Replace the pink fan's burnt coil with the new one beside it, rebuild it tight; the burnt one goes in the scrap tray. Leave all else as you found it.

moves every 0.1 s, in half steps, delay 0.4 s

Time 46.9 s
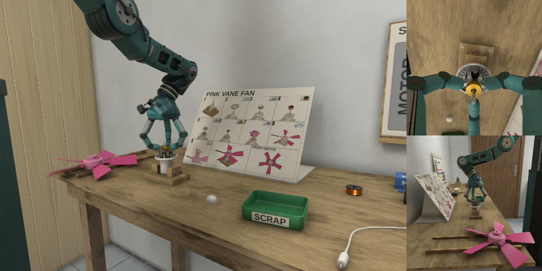C509 R469539442500600500596499529037t500473636i523513636m477513636e450459397

R499500498500606500500t500503500i496498500m504497500
R499500498500564500500t500503500
R499500498502522499500t500501498i497498497m504498497
Rt500507494i488493491m511493491
Rt500513490i482489485m518490485
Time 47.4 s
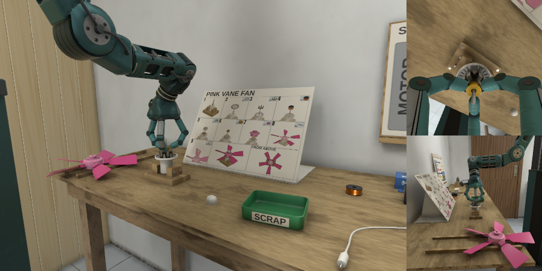C509 R469539442500600499571500430024t500480637i517510636m483510637e440471379

Rt500508495i488493491m512493492
Rt500507496i489494493m510494493
Rt500506496
R500502500i490494493m509495494
Rt500505497i491495494
hold
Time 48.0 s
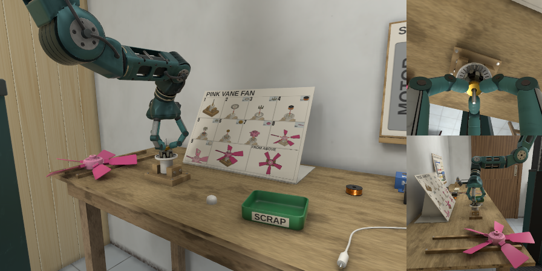C509 R469539442501600500564500423020t500481635i516509635m485509635e439472377

Rm508496495
Rt500506496i490494493m509495494
R500502500500470500500t500507496i489493492m511494493
R500502500500422500500t500507495i488493491m511494492
R500502500498392501500t500505496i490494493m509495494
R500502500498382501500t500504497i491495494m507496495
R500502500500382500500t500506497i490494493m509495494
R500502500500382500500t500508496i488493492m511494493
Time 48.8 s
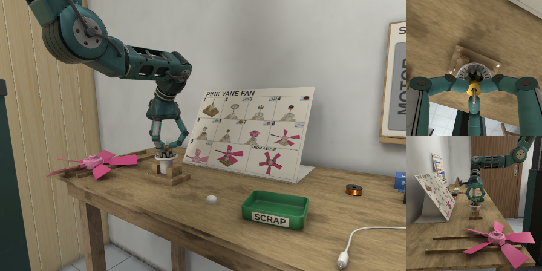C509 R469539442501600500582500442020t500481635i516509635m485509635e442470381

R499502498498382501500t500509495i486492490m513493491
R499502498497384500500
R499502498499384498500
R499502498500382500500i487492490
R499502498500382500500t500508495m512493491
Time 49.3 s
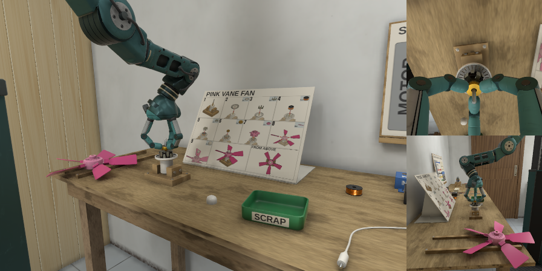C509 R469539442500600501588499547020t500481635i516509635m485509635e450457399

R499502498499382498500
R499502498499382498500
R499502498502384499500
R499502498502382499500i488492491m511493492
R499502498502382499500
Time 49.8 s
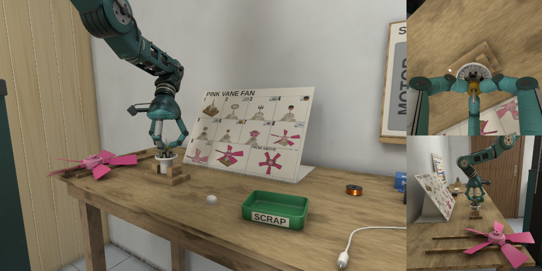C509 R469539443499600500499500600020t500481635i516509635m485509635e443456405

R500502497502382499500
R500498497502382499500
R500496497502382499500
R500494497503382500500
R502494499504412499500
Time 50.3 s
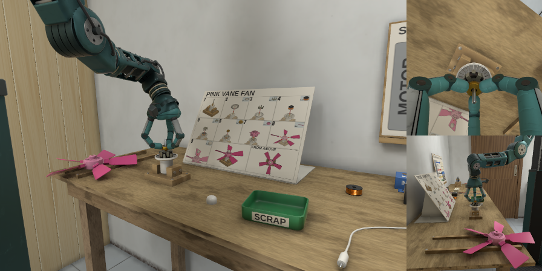C509 R468539442499600499411499545020t500481635i516509635m485509635e432468390

R502496499503460498500t500507496i488492491
Ri488492491
Ri488493491
R500498500503500500500t500506496i489493492m511494492
R500484500t500505497i491494493m509495494
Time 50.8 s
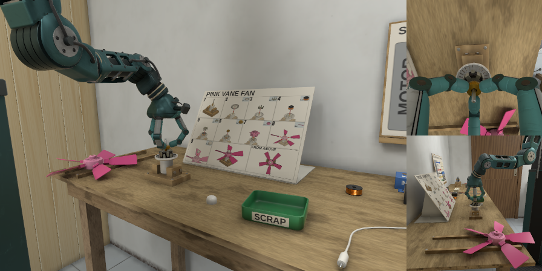C509 R469538442500600499406500465020t500482635i516509635m485509635e428474375

R500464500t500503498i493495495m507496496
R491450492i493495495
R477448477i493495495
R458474456t500505497m507495494
R439512439500502500500t500507496i494495495m508495493
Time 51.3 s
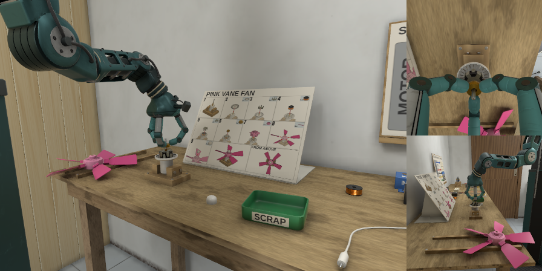C509 R469535442500600499407500464020t500481635i516509635m485509635e427475375

R433544433i493495495m510494493
R435562437i494495496m508495494
R448578450501502502500t500505497i496496497m506496495
R462592461i496496497m506495495
R476592476i496496497m506495495
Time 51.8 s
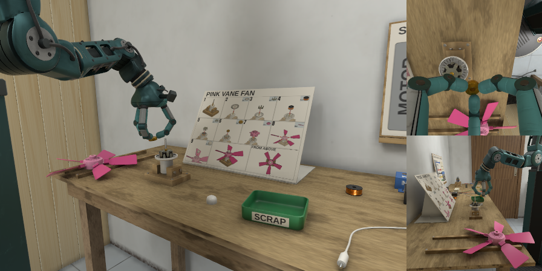C509 R457533430501600500406500465019t500480636i514508634m485509635e421478361

R487582487i496496497m506495495
R493566495500502500500t500507496i495495496m508494494
R496550498i494495496m508494494
R500530500t500503498i497497498m504497497
Rt500499500i500500501m500500501
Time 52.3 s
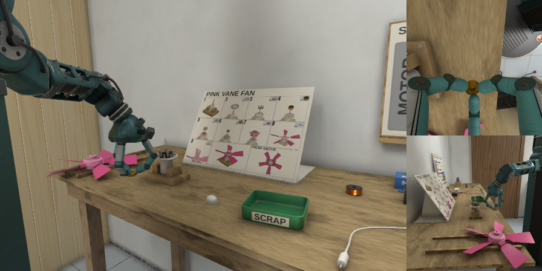C509 R447555421500600500406500466019t500480636i514508634m485509635e419478353

Ri501500500m499501501
Rt500498500i502501500m498501501
Rt500497500i503502500m497502501
Rt500496500i504502500m496502500
Rt500495501i506503501m495503501
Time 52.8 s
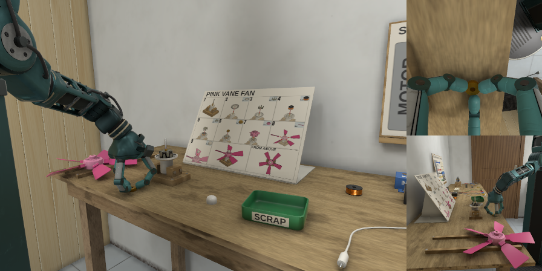C509 R447562421500600500406500467020t500479635i514508634m485509635e419478355

R500490500t500498501i505503502
R501468502500504500500t500494501i508505502m493504501
R505444506500510500500t500494500i508504501m493504500
R516426518500518500500
R531418529500526500500m497502500
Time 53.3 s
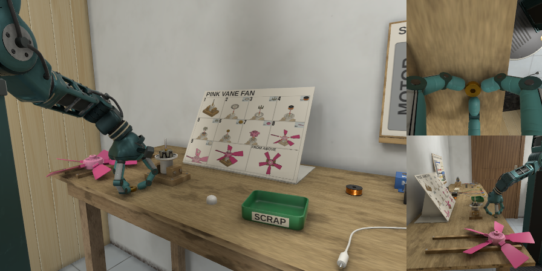C509 R447562421500600500406500467032t500474636i520512635m479512636e419478355

R542418544498528501500
R551424552498530501500
R556428558500530500500
R557440560499530498500
R557466557499528498500
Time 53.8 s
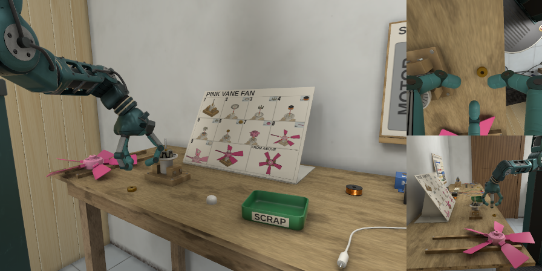C509 R453543426500600500401500484047t500468636i528516636m473516636e420478360

R548500549500524500500
R527538527500514500500
R506562508t500503500i497498500m503498500
R499558498t500504500i496498500m504498500
R499540498t500504500i496498500m504498500
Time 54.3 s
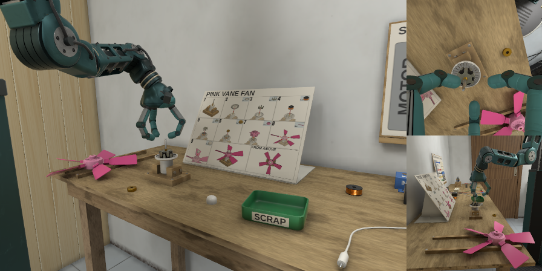C509 R468531441500600500401500511048t500468636i528516636m472516636e429473381

R499520498t500502500i498499500m501499500
R500506500t500507497i492495495m509495495
Rt500514492i482490488m518490488
Rt500519489i477486482m524486482
Rt500517490i479488485m522487484
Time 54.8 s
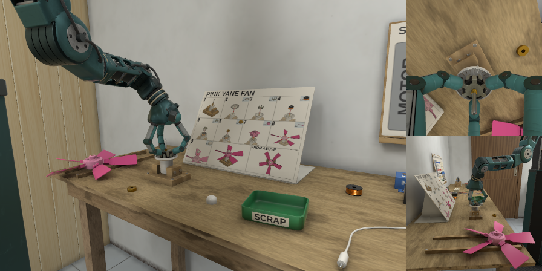C509 R469543442500600500401500513040t500472636i524514636m476514636e430471384

Rt500516491i480488486m520488486
R500494500t500513493i483490490m517490489
R500472500t500510495i487493493m513492493
R500448500t500509495i488493493m512493493
R499426498t500507496i491495495m510495495
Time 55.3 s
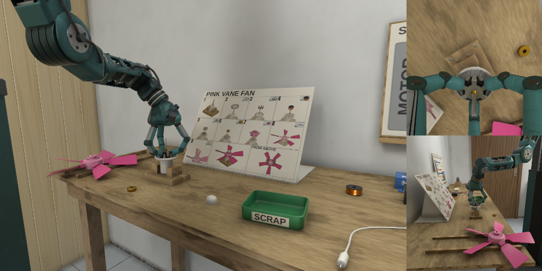C509 R469543442500600500401500513036t500474636i523513635m477513635e430471384

R495418484498496501500
R486432450498490501500
R481460418500486500500i490495495
R482498400500484500500
R492534405500482500500
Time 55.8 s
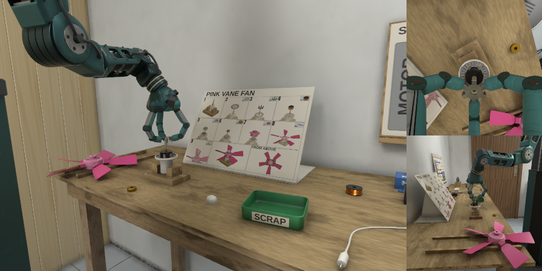C509 R468528441500600500401500512036t500474636i523513635m477513635e429473381

R507572431498482501500
R522596460497484500500
R530606479499486498500
R527604489502486499500
R518592494502486499500
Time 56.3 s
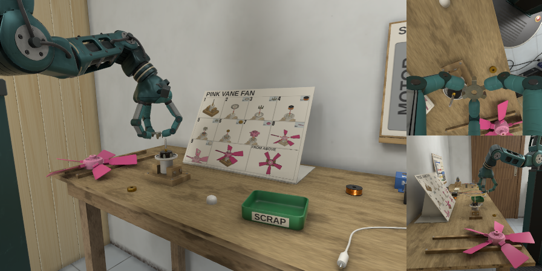C509 R466531419500600500400500496036t500474636i523513635m477513635e421478359

R511576494502488499500
R506558498
R501540502500498500500t500505498i494496497m507496497
R500520503500498500500t500501499i498499499m502499499
Rt500499500i501500500m499500500
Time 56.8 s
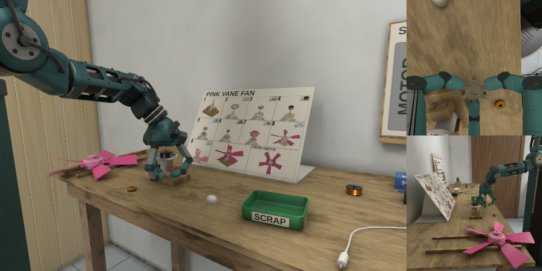C509 R471557415500600500401500484036t500474636i523513635m477513635e422478359

Rt500498500m499501500
Rt500498500i501501500m499501500
Rt500498500i502501500m498501500
Rt500497500i503502500m497502500
hold
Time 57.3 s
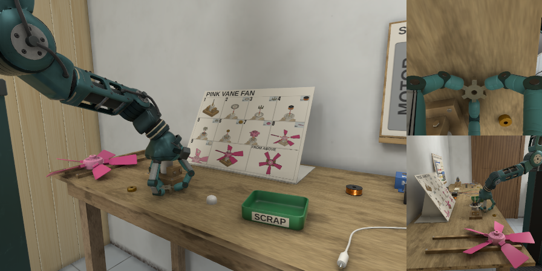C509 R472562416500600500402500482039t500472636i524514636m476514636e424478361

R500486500m499501500
R500460500500502500500
R496434501500506500500t500500501i500500501
R490416503499510498500
R482404506500514500500i500500501
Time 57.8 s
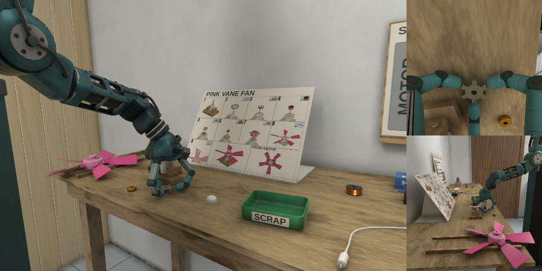C509 R472561416500600500402500482046t500469636i527516636m473516636e423478360

R475400510500516500500
R472404522498516501500
R475412543498516501500
R489432567498516501500
R508462588498516501500
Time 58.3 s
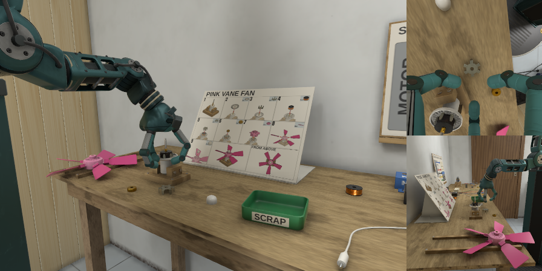C509 R468538417500600500400501492046t500469637i527516637m473516636e421478356

R519500592500516500500
R519536582500516500500
R513562556500512500500
R506572523
R501568502t500504500i495497500m504498501
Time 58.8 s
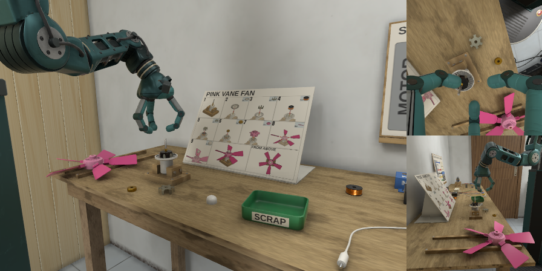C509 R467525435500600500400500507046t500469637i527516637m473516636e427475375

R500554497
R500534500t500506500i495497500m504498500
R500514500i496498500m504497500
Rt500501500i499500500m501499500
Rt500504497i492495495m508495495
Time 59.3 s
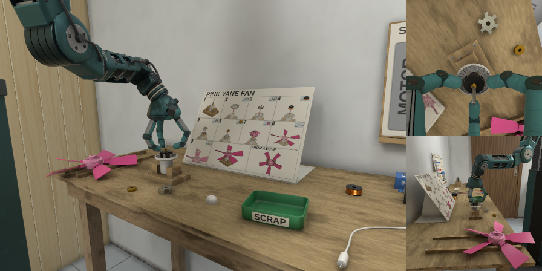C509 R468542442500600499401500513040t500472637i524514637m475514637e430471384

Rt500512492i482490487m518490487
R500500500t500517489i477487481m523487482
Rt500514491i480489485m520488485
R501488502t500512493i483490488m518490488
R500466500t500510494i484491489m516491489
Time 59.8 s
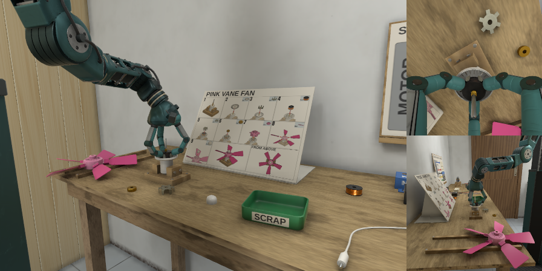C509 R468544442500600500401500513031t500476635i520511635m479512635e430471384

R500444500t500509495i486492491m514492491
R500426500t500508495i488493492m513492492
R515426486t500507496i489493493m512493493
R539442462i489494493m511493493
R562468443498498501500t500506497i490494494m510494494
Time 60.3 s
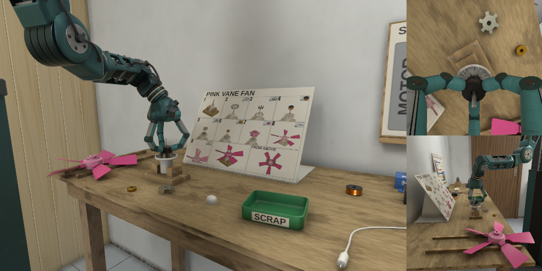C509 R469537442500600500401500513031t500476635i520511635m479512635e429472382

R574492432
R578508428500496500500i491494494
R577516427
R577516430i491494495m509494494
R575516431499498498500
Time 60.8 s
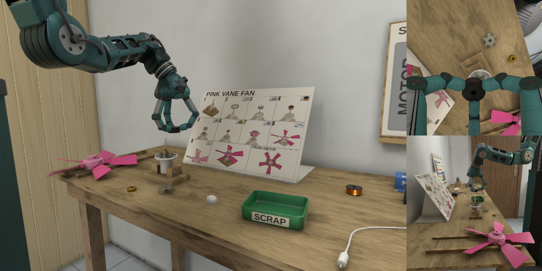C509 R480525431500600500401500512031t500476635i520511635m479512635e432474376

R577518430499496498500
R578518428
R578516428502498499500t500505497i492494495m509494495
R577516430i492494495m509494495
R575520431499498498500i492494495m509494495
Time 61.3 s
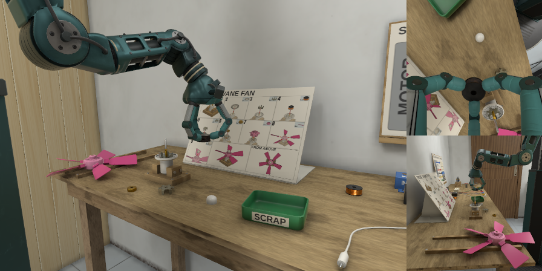C509 R501529412499600499400499509031t500476635i520511636m479512635e436475368

R575524431499496498500i492494495m509494495
R569532436
R561540445500498497500
R545544460
R526546475499498498500
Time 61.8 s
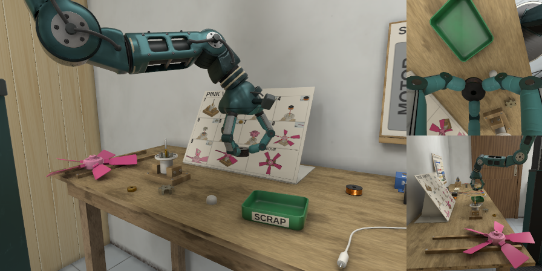C509 R522535392499600500400499506031t500476635i520511636m479512636e445473365

R511536489i492494494m509494494
Ri492494494m509494494
R500502500i492494495m509493494
Rt500506497i491494495m509493494
Ri491493495m510493494
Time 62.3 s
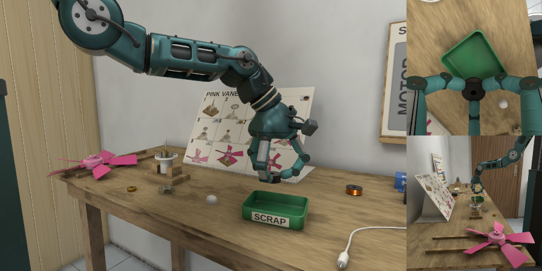C509 R533546383500600500400500504031t500476635i520511635m479512635e455469364

R498506501i491493494m510493494
R498522504i491493494m509493494
R498534504i491493494m509493494
R498538501i492493494m509493494
R500536500i492493495m509493494
R502530499502500499500i492493495m509493494
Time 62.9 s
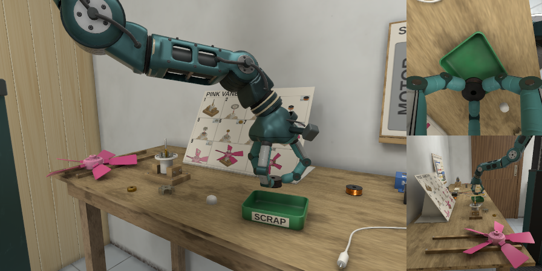C509 R533548383500600499400500505031t500476635i520511635m479512635e456469364

R500520500t500503498i496496497m505496497
Rt500499500i499500500m501500500
Ri501500500m499500500
Rt500499500i501501500m499501500
Rt500498500i502501500m498501500
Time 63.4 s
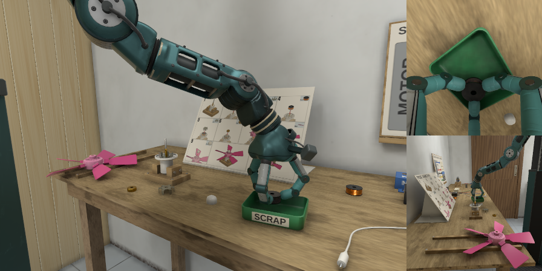C509 R532557383500600500400500505031t500476635i520511635m479512635e461466366

R499500498
Rt500498500i502501500
R500498500i502501500
R498478501500498500500t500499501i502501500m499501500
R494454505498496501500t500500501
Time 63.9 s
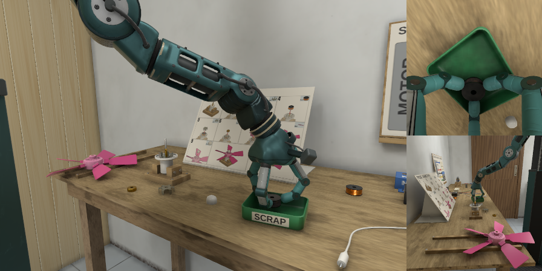C509 R533557383501600500400501505036t500473635i522513636m477513636e460466366

R476438521498490501500
R454434539501484502500
R435444553501482502500
R425458564500480500500
R420468570500480500500
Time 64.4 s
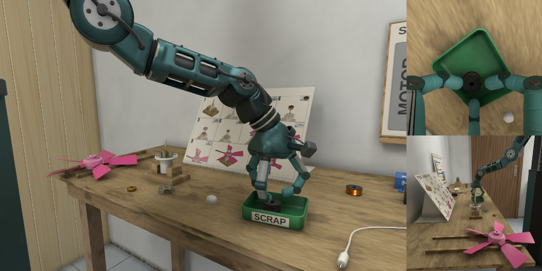C509 R532551384500600500400500502040t500471636i524514636m476514636e454470365

R420474573500480503500
R420474573500480503500
R420474570501480502500
R419476569501482502500
R420476570501482502500
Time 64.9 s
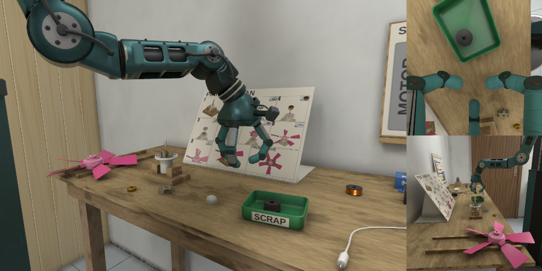C509 R513538400501600500401501485040t500472636i524514636m475514636e437475364

R420474570500480500500
R420476570501480502500
R419476571501480502500
R420474570501482502500
R420474570500482503500
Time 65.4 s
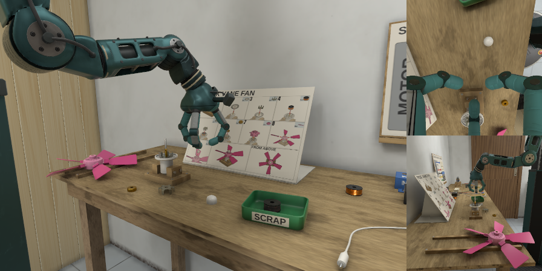C509 R491531419501600500406500467040t500472636i524514636m475514636e429476365

R422476572498480501500
R422476572500480500500
R420474570501480502500
R420474570501482502500
R420476570501482502500
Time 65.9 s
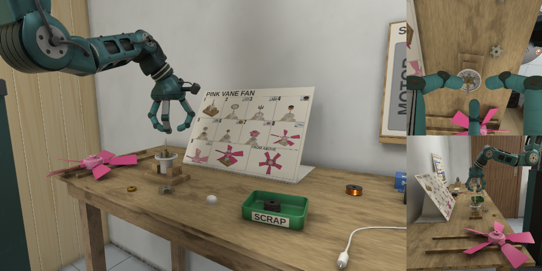C509 R470524438500600500413500450040t500472636i524514636m475514636e427475372

R422484569501482502500
R428492564501482502500
R444506549500484500500
R460520534500488500500
R480518516501494502500
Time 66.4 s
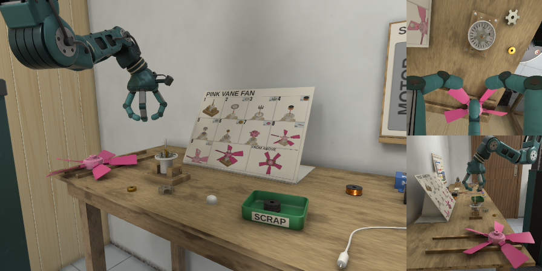C509 R448517458500600500423500436040t500472636i524514636m475514636e423472384

R494506505
hold
hold
hold
hold
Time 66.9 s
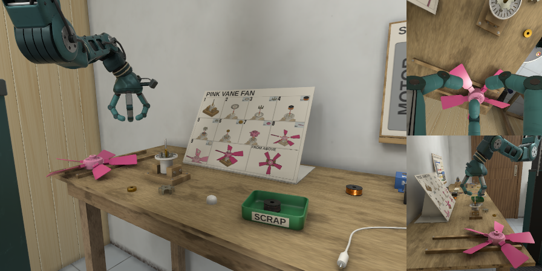C509 R436520468500600500431500428040t500472636i524514636m475514636e421470389

B499500495
B496500484
B493500469
R503500498 B490500456
B487501446
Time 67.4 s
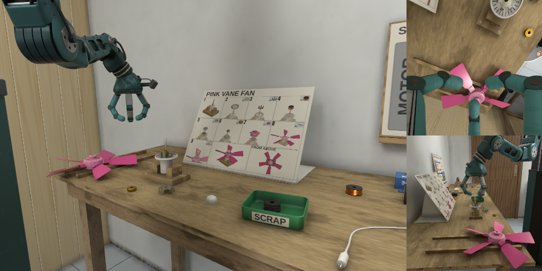C509 R437520468500600500430500428040t500472636i524514636m475514636e421470389

R503498498 B485501437
B484501430
R502500499 B483501427
B483501425
B483501426
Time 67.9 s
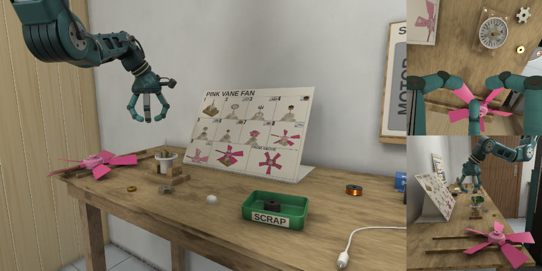C509 R460520457500600500419500441040t500472636i524514636m475514636e431470382

B484501430
B485501437
B487501446
R497500502 B490501457
B493500469
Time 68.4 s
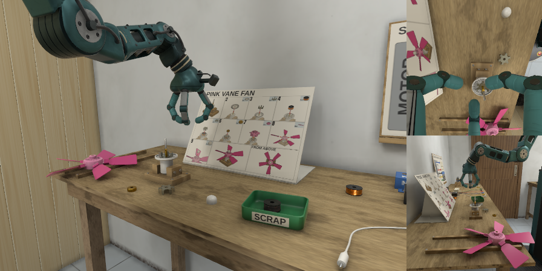C509 R492520432500600500406500466040t500472636i524514636m475514636e443470368

B496500482
B500500491
R498500504 B509500489
B522500477
R502502503 B535499461
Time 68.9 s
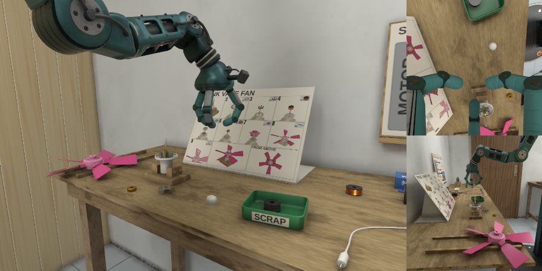C509 R506520415500600500402500480040t500472636i524514636m475514636e448470360

R508506504 B546498448
B555497439
B560497433
R504502499 B563496430
B563496429
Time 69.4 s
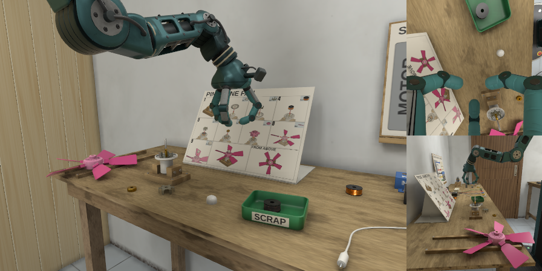C509 R523519416500600500400500490040t500472636i524514636m475514636e460470367

B561496433
B555497440
B547497448
R497498500 B537498459
B525499473
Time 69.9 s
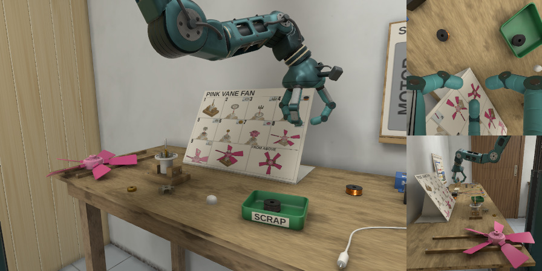C509 R567520411500600500401500516040t500472636i524514636m475514636e493470380

B512499488
R492494499
hold
hold
hold
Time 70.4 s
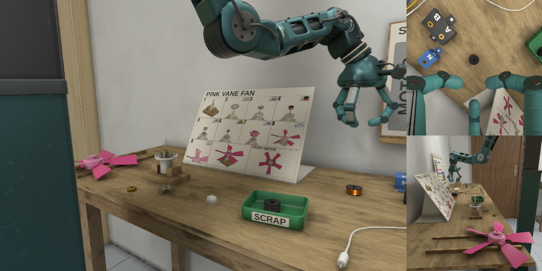C509 R590521405499600500404499529040t500472636i524514636m475514636e512470383

hold
R503482500500496500500t500497500i503502500m497502500 B500500500
R500472500500490500500
R500514500500486500500t500497500
R500570500500484500500
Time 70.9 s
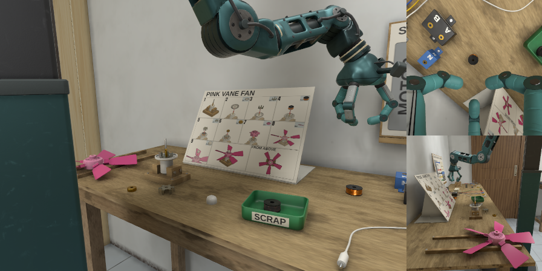C509 R589520405500600500404500529040t500472636i524514636m475514636e512470383

R502602503500482500500
R505608503500480500500
R504598502500482500500
R503584500502486499500
R500564500502488499500
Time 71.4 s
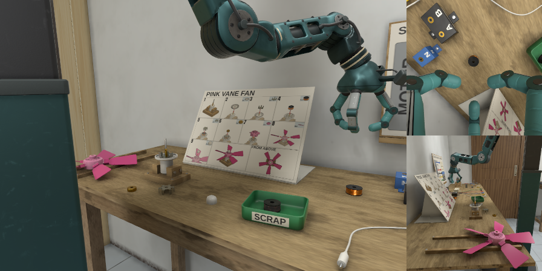C509 R589530405500600500401500516047t500468636i527516636m472516636e511470382

R500546500500492497500
R500524500500496497500
R500508500
R500500500500500500500
hold
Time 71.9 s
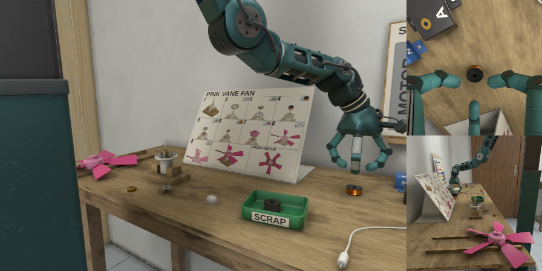C509 R589550405499600500400499504047t500468636i527516636m472516636e515468383

R500502500
R500522500
R500542500t500502500i498499500m502499500
R500546500t500507500i496498500m504498500
R500540500t500509500
R500524500t500505500i496498500m504498500
